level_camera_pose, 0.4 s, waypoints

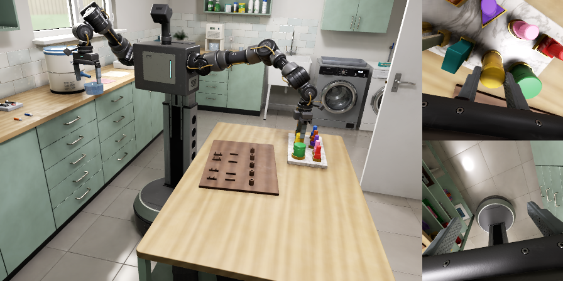R -553 342 1441, 0 100 0, -92 0 40, 110. L 447 558 1389, 0 100 0, 2 0 -100, 38. Base. Camera 665, 1 40 92, 100 -3 0
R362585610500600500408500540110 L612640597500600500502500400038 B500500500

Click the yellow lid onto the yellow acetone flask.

R361585610500600500408500540110 L612638597500600500502500400029
